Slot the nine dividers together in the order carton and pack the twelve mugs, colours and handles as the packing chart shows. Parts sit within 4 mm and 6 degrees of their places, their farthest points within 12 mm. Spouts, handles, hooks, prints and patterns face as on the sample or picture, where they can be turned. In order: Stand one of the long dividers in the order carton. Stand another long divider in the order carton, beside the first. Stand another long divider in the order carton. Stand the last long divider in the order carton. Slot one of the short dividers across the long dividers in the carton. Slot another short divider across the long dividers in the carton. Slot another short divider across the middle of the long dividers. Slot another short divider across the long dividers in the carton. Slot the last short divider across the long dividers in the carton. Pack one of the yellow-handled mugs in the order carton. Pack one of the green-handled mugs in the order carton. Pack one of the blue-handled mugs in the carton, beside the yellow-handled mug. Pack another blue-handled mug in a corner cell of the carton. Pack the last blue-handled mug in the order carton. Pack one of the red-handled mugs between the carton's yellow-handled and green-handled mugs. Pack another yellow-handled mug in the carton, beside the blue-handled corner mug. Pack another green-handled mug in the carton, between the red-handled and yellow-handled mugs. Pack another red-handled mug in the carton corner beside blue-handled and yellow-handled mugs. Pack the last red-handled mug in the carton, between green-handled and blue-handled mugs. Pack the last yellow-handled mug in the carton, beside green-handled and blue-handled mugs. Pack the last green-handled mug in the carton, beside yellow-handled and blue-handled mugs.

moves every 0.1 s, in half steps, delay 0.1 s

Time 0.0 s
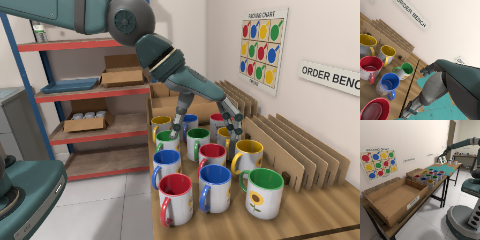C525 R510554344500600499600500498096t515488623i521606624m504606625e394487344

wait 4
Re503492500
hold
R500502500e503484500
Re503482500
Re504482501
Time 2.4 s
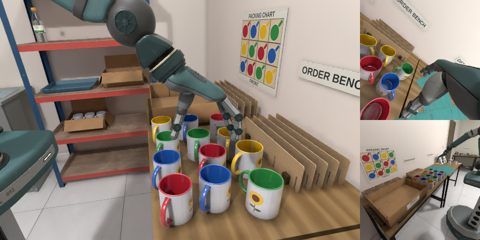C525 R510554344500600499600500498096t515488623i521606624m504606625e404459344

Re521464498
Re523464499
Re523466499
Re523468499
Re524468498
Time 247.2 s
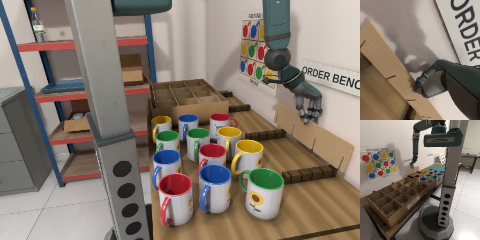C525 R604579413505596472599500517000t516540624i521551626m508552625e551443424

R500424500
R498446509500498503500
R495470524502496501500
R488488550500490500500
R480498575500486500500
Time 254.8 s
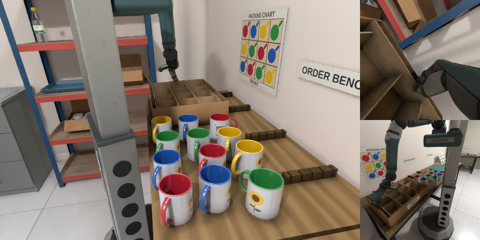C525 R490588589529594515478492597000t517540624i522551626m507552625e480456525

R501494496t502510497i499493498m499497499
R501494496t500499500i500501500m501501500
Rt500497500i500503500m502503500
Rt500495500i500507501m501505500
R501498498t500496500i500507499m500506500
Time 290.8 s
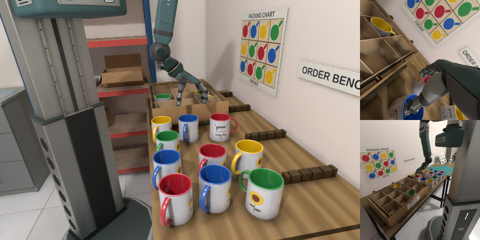C525 R509578455501600494598500520091t515494624i521600626m504600625e493438450

R501502384497528500500
R496502385498530499500
R488502384498530499500
R482500387497530500500
R476500388497530500500
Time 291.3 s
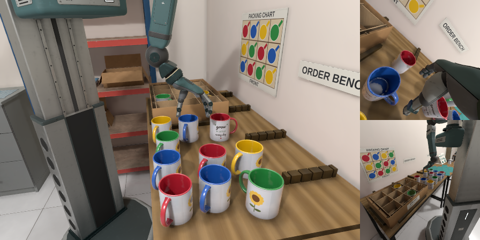C525 R508579425499600492600500492091t515494624i521600626m504600625e493439425

R469502390497530500500
R463502393497530500500
R457502396497530500500
R451502399497530500500
R445502402497530500500
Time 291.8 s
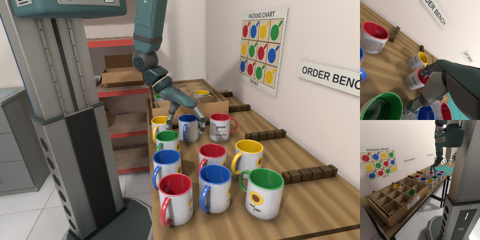C525 R499579399497600492594500467091t515494624i521600626m504600625e487439405

R443502413497528500500
R446502425499524502500
R461500449499516502500
R479500472497508500500
R490500487
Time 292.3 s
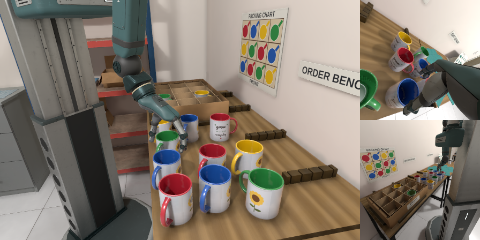C525 R487580381495600492586500448091t515494624i521600626m504600625e476440387

hold
hold
hold
R500518500
R500538500
R500544500
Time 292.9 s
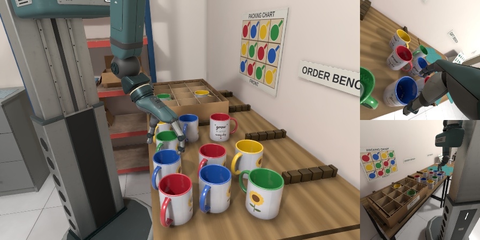C525 R486582380495599491585500448091t515494624i521600626m504600625e475444386

R500538500
R500530500
R500520500
R500510500
hold
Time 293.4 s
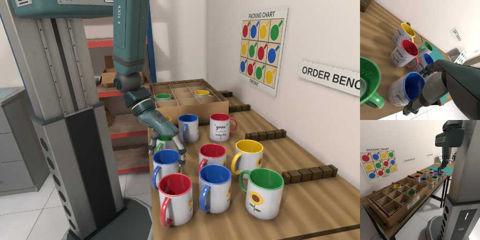C525 R486591380495599491585500448091t515494624i521600626m504600625e475451386

hold
Rt500506500i500495500m500494500
Rt500512500i500489500m500488500
Ri500490500m500488500
Rt500510500i500490500m500494500
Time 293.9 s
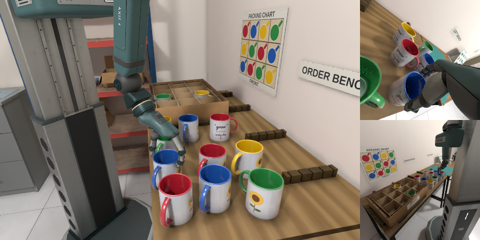C525 R486591380495599491585500448077t515501625i521593626m504592625e475451386

Rt500506501i500497501m500499500
Rt501523500i500488501m500495500
Rt502538497i500478500m500489499
Rt502542494i499473498m500486498
hold
Rm501486498
Ri499473498
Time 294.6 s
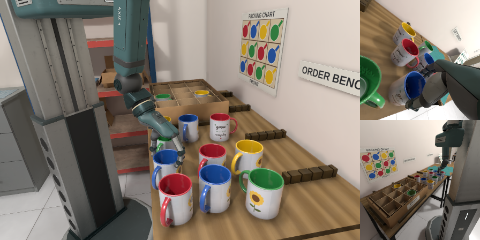C525 R486591380495599491585500448072t515504625i521592626m503590625e475451386

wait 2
R500492500
R500480500
R500454500
R500428500
R500410500
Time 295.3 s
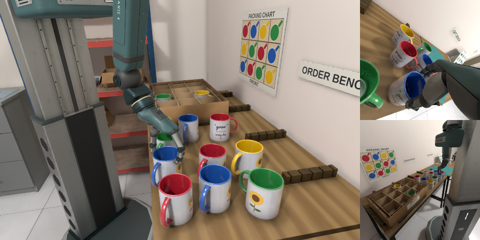C525 R486584380495599491585500448072t515504625i521592626m504590625e475442386

R500404500
R500412500
R502426501
R509452504502498501500
R522478511502494501500
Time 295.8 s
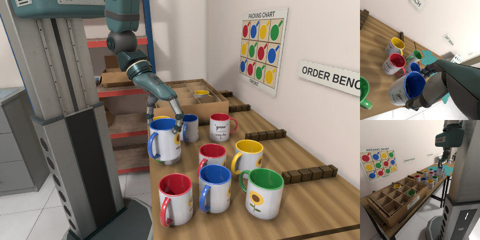C525 R487563380495599491585500448072t515504625i521592626m504590625e472423388

R539494524500488500500
R555498533500482500500
R561498542500480500500
R561498548500480500500
R562498551501480498500
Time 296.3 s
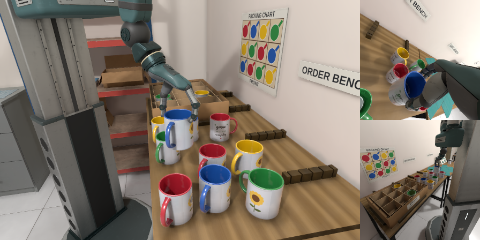C525 R499561388495599491592501461072t515504625i521592626m504590625e479419399

R561498555501480498500
R560498560501480498500
R558498563500480500500
R556498566500480500500
R552498568501480498500
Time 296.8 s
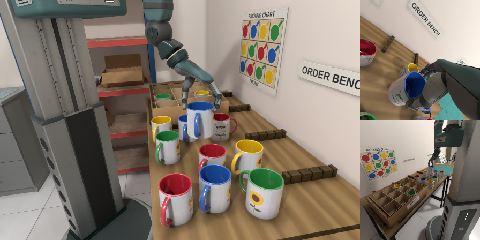C525 R514561402497599490597501477072t515504625i521592626m504590625e484420411

R549498571501480498500
R550496574500480500500
R547496577500480500500
R543498579501480498500
R538498583501480498500
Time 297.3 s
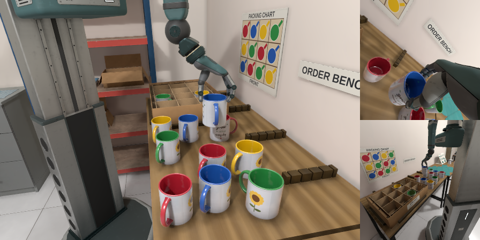C525 R527561421499599490600501496072t515504625i521592626m504590625e488420425

R537498585501480498500
R535498588500480500500
R531498590500480500500
R527498592500480500500
R524496595501480498500
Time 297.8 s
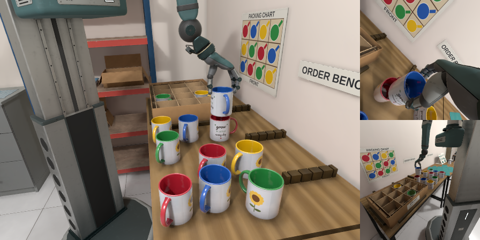C525 R537561443501599490599501515072t515504625i521592626m504590625e490422441

R520496597501480498500
R515498598500480500500
R511498600500480500500
R507496602501480498500
R504496602501480498500
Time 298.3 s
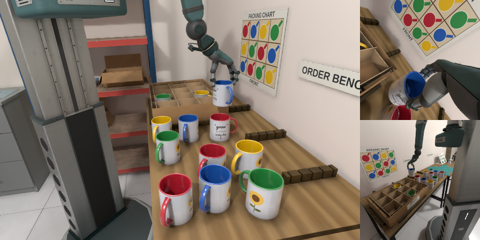C525 R542561472503599490594500535072t515504625i521592626m504590625e489424459

R500498604500480500500
R494498605500480500500
R491498606500480500500
R486496606501480498500
R481496606501482498500
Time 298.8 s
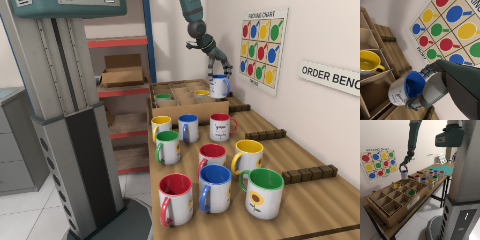C525 R542561500505599491585501553072t515504625i521592626m504590625e484427474

R476498607502482501500
R473498607500480500500
R467498608501480498500
R463498607501480498500
R457496605500480500500
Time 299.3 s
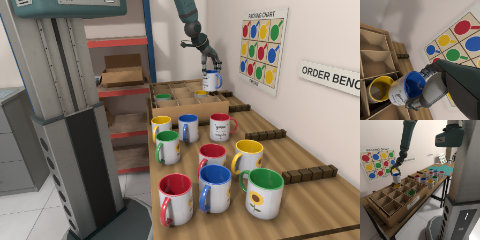C525 R535561526507599492575500566072t515504625i521592626m504590625e479430486

R455496604500480500500
R454498595500482500500
R455498584502484501500
R467496558503490500500
R481496529501494498500
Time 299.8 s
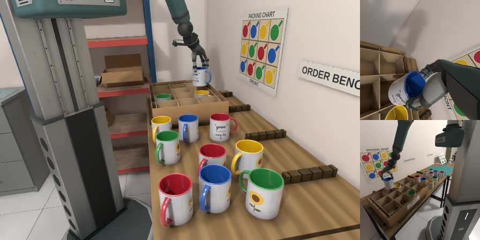C525 R524561552508599493562501578072t515504625i521592626m504590625e470434498

R492496511
hold
hold
hold
R498512499
